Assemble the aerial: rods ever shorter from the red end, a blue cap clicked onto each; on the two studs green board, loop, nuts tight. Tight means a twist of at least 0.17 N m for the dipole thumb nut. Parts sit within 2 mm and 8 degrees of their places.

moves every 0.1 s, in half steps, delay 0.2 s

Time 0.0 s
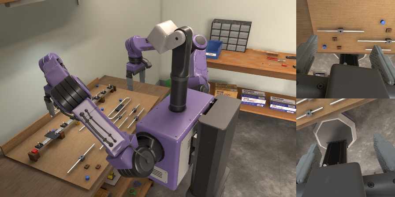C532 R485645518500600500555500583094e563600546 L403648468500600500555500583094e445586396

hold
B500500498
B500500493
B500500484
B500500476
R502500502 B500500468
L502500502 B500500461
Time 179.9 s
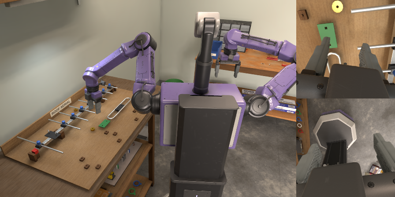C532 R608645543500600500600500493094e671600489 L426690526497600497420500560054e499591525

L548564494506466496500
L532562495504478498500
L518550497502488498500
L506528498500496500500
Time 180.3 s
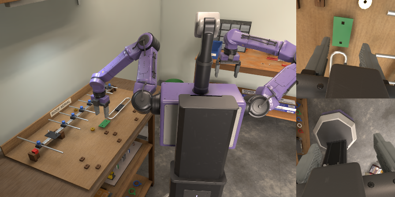C532 R608645543500600500600500493094e671600489 L434700525500600500409500542054e500592526

hold
hold
L500500500
hold
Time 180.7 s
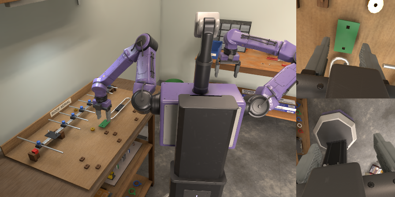C532 R608645543500600500600500493094e671600489 L435703524500600500408500540054e499593527

hold
L500510500
L500522500e489512511
L500536500e479516516
L498542500e475518518
L500538498e477516514
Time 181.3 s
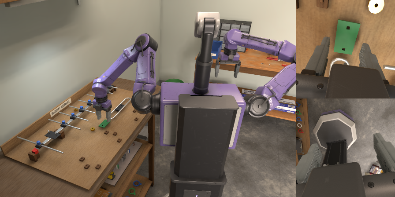C532 R608645543500600500600500493094e671600489 L435705524500600500408500540054e497594529

L500526500
hold
L500504500
hold
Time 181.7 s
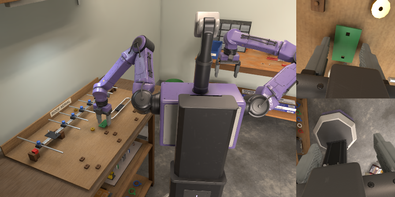C532 R608645543500600500600500493094e671600489 L435711524500600500408500540054e494597531

hold
L500500500500500500460
L500500500500500500460
L500500500500500500460
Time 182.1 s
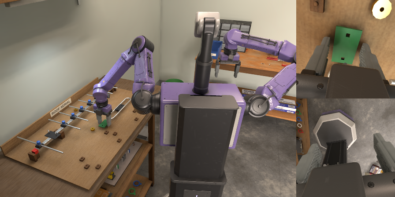C532 R608645543500600500600500493094e671600489 L435712524500600500408500540042e494597531

L500500500500500500490
L500498500500500500490
L500488500502500500490
L500474498
L496446496500504500500
L487420491500510500500e534472475
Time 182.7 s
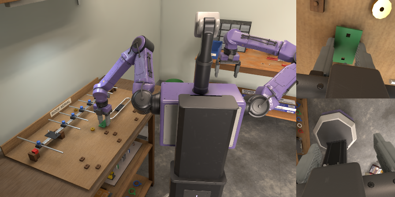C532 R608645543500600500600500493094e671600489 L435711524500600500408500540039e494596530

L470406482500522500500e524470472
L456410471500532500500
L443430464498542500500
L437452461498546500500
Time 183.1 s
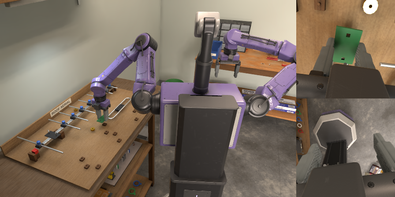C532 R608645543500600500600500493094e671600489 L432698523500600501412499547039e498591525

L435472461498548500500
L435484461500546500500
L435490461500546500500
L435496461500546500500
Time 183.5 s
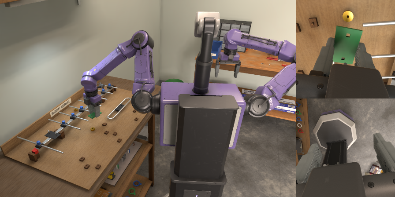C532 R608645543500600500600500493094e671600489 L422690516500600500427500569039e490588522

L435498461500548500500e437502485
L437500461500548502500
L437500461500548502500
L437500461500546502500
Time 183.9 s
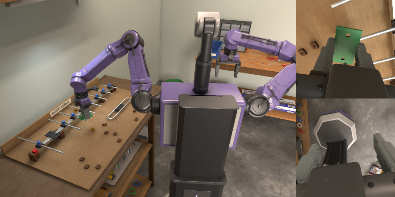C532 R608645543500600500600500493094e671600489 L411689510501600500449500586039e478587519

L437500461500546500500
L435500461500546500500
L435500461500548500500
L435500461500548502500
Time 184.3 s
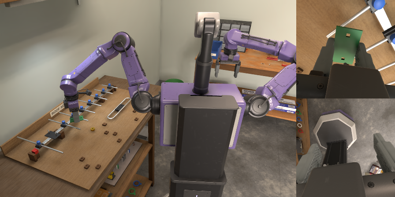C532 R608645543500600500600500493094e671600489 L400689503501600501474500597039e468588514

L437500461498548502500
L437500461500546502500
L437500461500546502500e447518470
L437500461500546502500
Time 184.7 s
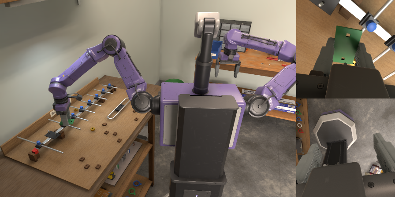C532 R608645543500600500600500493094e671600489 L389689497500600500502500600039e458589508

L439500463500544502500
L445500468500540500500
L458500475500530500500
L472500482498522500500
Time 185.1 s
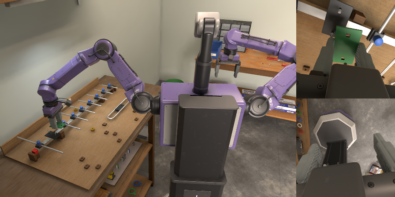C532 R608645543500600500600500493094e671600489 L378689490500600501528499596039e449593502

L485500489
hold
hold
hold
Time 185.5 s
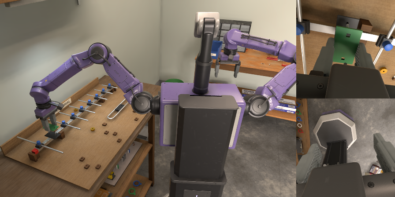C532 R608645543500600500600500493094e671600489 L374689488500600500540500592039e446594500

L500508502
L500516502502500502500
L500528500
L500536500
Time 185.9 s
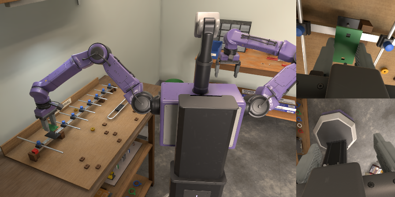C532 R608645543500600500600500493094e671600489 L374690488500600500540500592039e446594500

L500538500
L500538500
L500534500
L500530500
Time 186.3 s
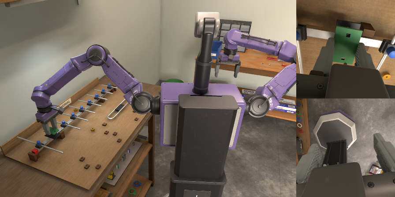C532 R608645543500600500600500493094e671600489 L374696488500600501540500592039e444597500

L500522500
L500516500
hold
L500504500
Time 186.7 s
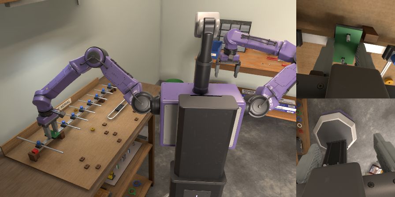C532 R608645543500600500600500493094e671600489 L374701488500600501540500592039e442598500

hold
hold
L500504500500500500511
hold
hold
